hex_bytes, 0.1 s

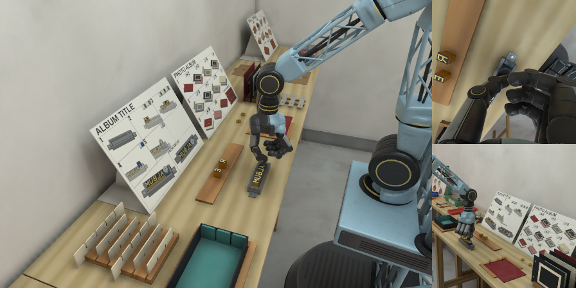R 162 610 866, 1 100 0, 99 -1 10, 0, tips 0 1 175, 30 14 133, 0 15 132, -30 14 132. Base. Camera 681, 0 54 84, 100 0 0

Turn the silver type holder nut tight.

800800800800800800F778007F3806800800800800800800800800800800800800
